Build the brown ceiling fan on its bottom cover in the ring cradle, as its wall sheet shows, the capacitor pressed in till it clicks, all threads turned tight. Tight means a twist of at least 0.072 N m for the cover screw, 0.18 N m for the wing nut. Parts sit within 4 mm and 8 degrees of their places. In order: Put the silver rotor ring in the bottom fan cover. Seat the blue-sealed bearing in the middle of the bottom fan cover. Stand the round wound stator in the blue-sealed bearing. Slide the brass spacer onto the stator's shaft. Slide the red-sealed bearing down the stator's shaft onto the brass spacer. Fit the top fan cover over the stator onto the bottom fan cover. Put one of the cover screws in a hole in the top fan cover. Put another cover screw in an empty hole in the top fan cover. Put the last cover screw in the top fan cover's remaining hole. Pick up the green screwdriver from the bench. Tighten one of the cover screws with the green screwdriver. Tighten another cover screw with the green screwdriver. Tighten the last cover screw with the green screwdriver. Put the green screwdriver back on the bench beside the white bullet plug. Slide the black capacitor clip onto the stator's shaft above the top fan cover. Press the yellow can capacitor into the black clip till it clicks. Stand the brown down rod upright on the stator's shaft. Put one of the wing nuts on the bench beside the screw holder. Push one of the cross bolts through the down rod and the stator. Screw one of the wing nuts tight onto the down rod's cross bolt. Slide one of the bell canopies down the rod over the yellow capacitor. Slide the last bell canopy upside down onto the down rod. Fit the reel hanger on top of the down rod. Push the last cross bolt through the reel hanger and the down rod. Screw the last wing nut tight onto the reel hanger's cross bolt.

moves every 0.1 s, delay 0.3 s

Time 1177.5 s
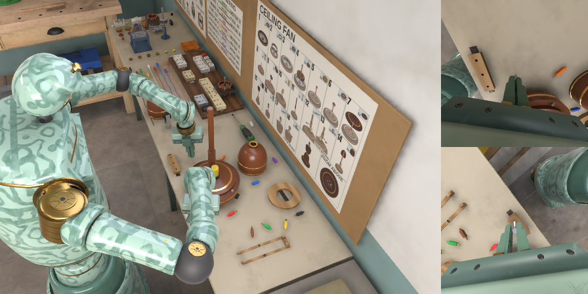C544 R484756428500600501400500506010e483690357 L470763513511599498599489493002e404701553

R489490523533465506500 L515483489504529465500
R489493523536465503500 L515482489507528464500
R490493523539467499500 L514481489510529462500
R490493523540469496500 L513480488511530461500
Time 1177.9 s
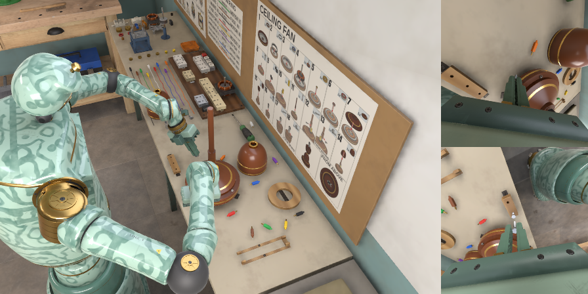C544 R481743435489596527404497471010e480689350 L475758510547587486576452456002e392706557

R491492523542473491500 L511479487512531462500
R491492523543477487500 L510480487512532463500
R493492521539483482500 L507483486510531469500
R495494519533489478500 L505485488507528475500
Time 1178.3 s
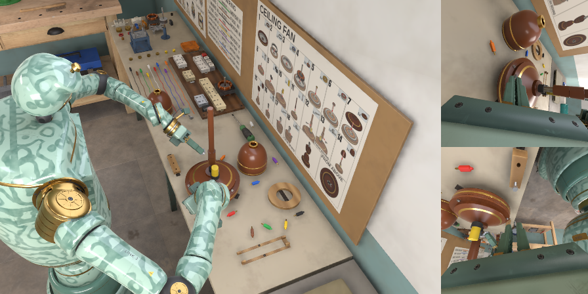C544 R477741444469571563428526436010e473700342 L481750505577557470519435426002e380710560

R496495517527496474500 L505486491506527478500
R498498516520504468500 L504486491506528476500
R501498516513511464500 L502486490506529475500
R500497515508514464500e479521498 L500488491504525477500
